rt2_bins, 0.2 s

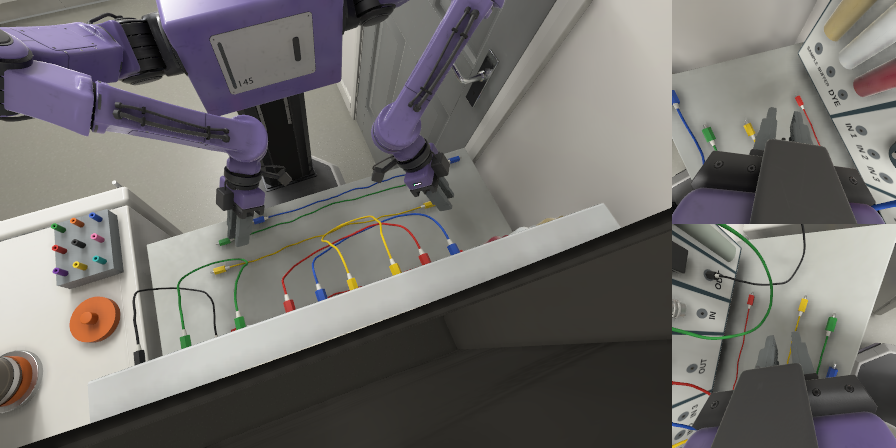R 426 -179 106, 50 -40 -77, -85 -40 -35, 22. L 504 262 122, 53 46 -72, 78 -60 19, 22. Base. Camera 717 -67 776, -34 13 -93, 34 94 0

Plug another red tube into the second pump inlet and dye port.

0 146 109 111 123 132 105 194 140 135 107 124 124 156 194 128 128 128
